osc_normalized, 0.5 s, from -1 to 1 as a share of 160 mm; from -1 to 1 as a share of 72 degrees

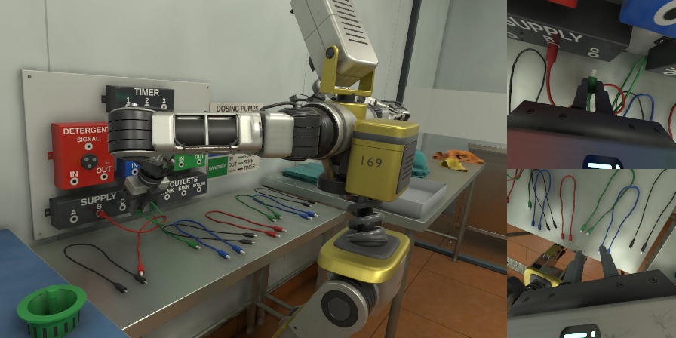R 298 -307 279, 13 34 -93, 42 -87 -26, 30. L 523 232 88, 50 -4 -86, -8 -100 0, 14. Base. Camera -264 831 460, 54 -81 -24, -82 -57 8

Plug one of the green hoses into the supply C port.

[0.000, 0.000, 0.000, 0.000, 0.000, 0.000, 0.46, 0.117, 0.037, -0.011, 0.000, 0.045, 0.002, 1.00, 0.000, 0.000, 0.000]
